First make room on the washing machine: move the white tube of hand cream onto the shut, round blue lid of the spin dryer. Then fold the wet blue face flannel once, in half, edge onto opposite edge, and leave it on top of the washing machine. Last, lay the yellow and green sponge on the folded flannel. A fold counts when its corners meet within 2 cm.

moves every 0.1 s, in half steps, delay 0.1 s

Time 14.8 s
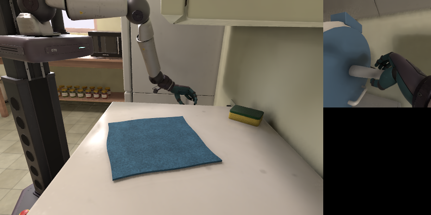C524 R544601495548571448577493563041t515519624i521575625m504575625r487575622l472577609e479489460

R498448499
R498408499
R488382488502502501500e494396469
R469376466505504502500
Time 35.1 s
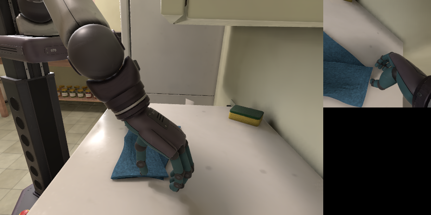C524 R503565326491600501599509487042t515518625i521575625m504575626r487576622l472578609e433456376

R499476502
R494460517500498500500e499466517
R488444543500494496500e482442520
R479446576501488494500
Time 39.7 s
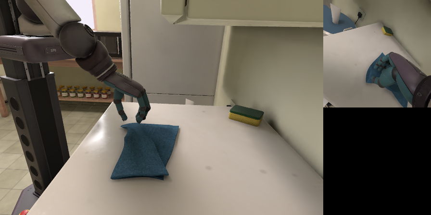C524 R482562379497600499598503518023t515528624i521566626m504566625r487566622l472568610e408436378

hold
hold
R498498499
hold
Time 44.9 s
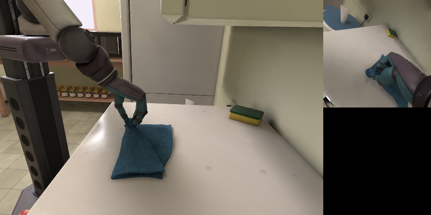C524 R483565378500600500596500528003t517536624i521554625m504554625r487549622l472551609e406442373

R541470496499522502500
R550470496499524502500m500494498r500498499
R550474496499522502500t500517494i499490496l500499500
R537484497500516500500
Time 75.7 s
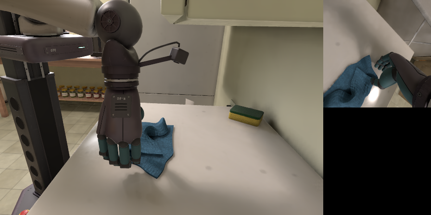C524 R490561339500589545504545411035t515522624i521572625m504571625r488572621l472575609e402480360

R505478533491466491500
R507476543488458488500
R508478545486456487500
R510484546486454487500
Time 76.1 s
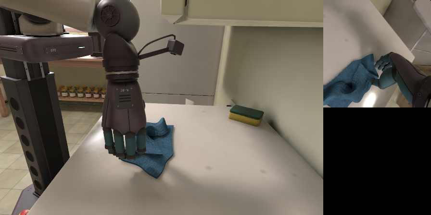C524 R491558344497591540522540411035t515522624i521572625m504571625r488572621l472575609e398477360

R512486547486454487500e474498499
R514490548486454487500
R515492550488454488500
R517494551488454488500
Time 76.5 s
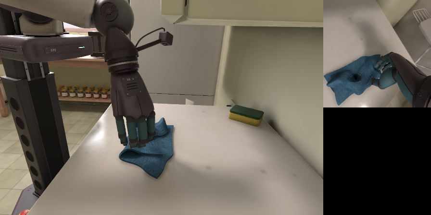C524 R493556350494595532547531417035t515522624i521572625m504571625r488572621l472575609e394477360

R517496549488454488500
R516496549486454487500
R516498549486454487500
R515498550486454487500e487512499
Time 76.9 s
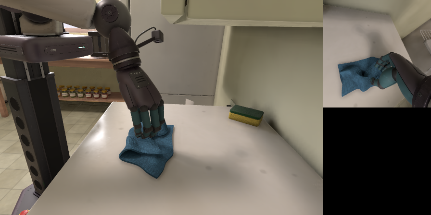C524 R496556358493597523568522430035t515522624i521572625m504571625r488572621l472575609e392477360

R516498549486454487500
R516500549488454488500
R516502549488454488500
R516504549488454488500
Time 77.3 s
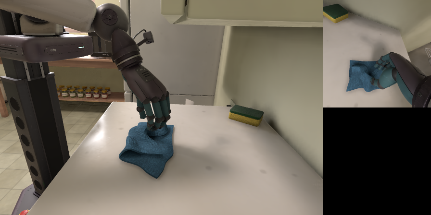C524 R498556365495599514585512449035t515522624i521572625m504571625r488572621l472575609e391478360

R516504549487454485500
R516504547487456485500e496522498
R516504547487456485500e496522498
R515504544488458488500e503518499
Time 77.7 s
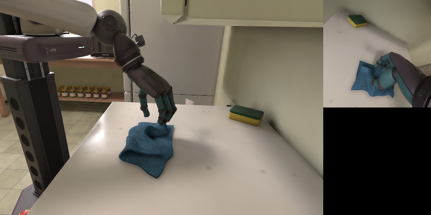C524 R501557372499600506596502471035t515522624i521572625m504571625r488572621l472575609e390481359

R513506539489462491500e503512499
R510504531493470492500
R506502520494480495500
R503500512
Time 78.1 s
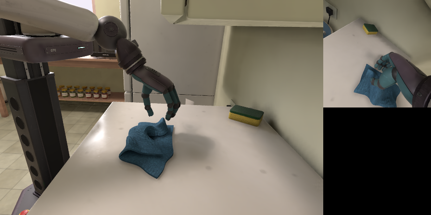C524 R504558378504600501600496491035t515522624i521572625m504571625r488572621l472575609e391483359

hold
hold
hold
R502506501
R505514502
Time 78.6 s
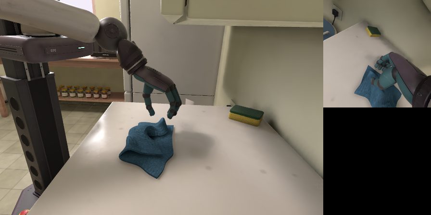C524 R504558379505600500600495494035t515522624i521572625m504571625r488572621l472575609e391483359

R509526504501500503500
R511536505
R509534504
R505528504
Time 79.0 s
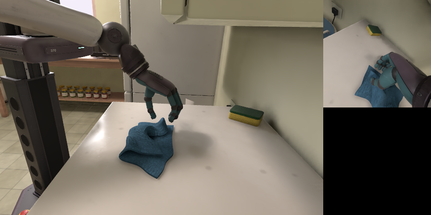C524 R506562379504600500600496494035t515522624i521572625m504571625r488572621l472575609e394485359

hold
hold
hold
hold
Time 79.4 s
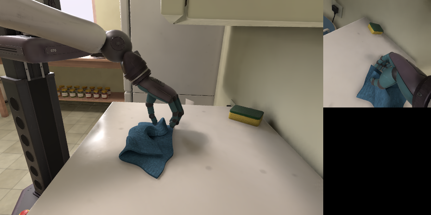C524 R506565379504600500600496494035t515522624i521572625m504571625r488572621l472575609e395486359

Rt500505500i500495500m500495500r500496500l500495500
hold
Rt500505500i500495500m500495500r500496500l500495500
Rt500504500i500495500m500495500r500496500l500495500
Rt500504500i500495500m500495500r500496500l500495500
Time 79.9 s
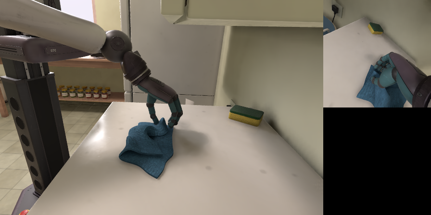C524 R506565379504600500600496494024t515527624i521566625m504566625r488568621l472569609e395486359

Rt500504500i500495500m500495500r500496500l500495500
Rt500504500i500494500m500495500r500496500l500495500
Rt500504500i500494500m500495500r500496500l500495500
Rt500505500i500494500m500495500r500496500l500495500
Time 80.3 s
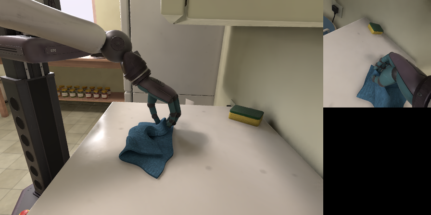C524 R506565379504600500600496494013t515531625i521560626m504559625r488563621l472562609e395486359

Rt500505500i500494500m500495500r500496500l500495500
Rt500506500i500493500m500495500r500495500l500495500
Rt500507500i500492499m500494500r500495500l500495500
Rt500509499i500492498m500494500r500495500l501495500
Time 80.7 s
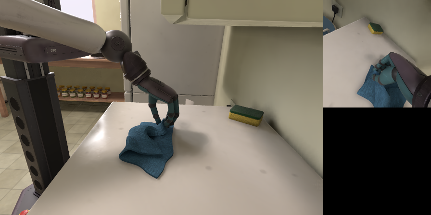C524 R506565379504600500600496494006t515533626i521555627m504554626r488557621l472556609e395486359

Rt500505498m500494499r500495500l501495500
Rt500513497i499493498m500498499r500492500l500495500
Rt501519495i499490497m500497498
Rt501525492i499488495m500496497
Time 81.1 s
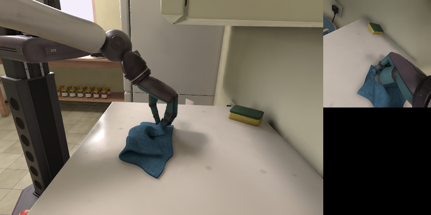C524 R506565379504600500600496494004t515533626i521552626m504551626r487549622l472550609e395486359

hold
Rm501494497
hold
hold
hold
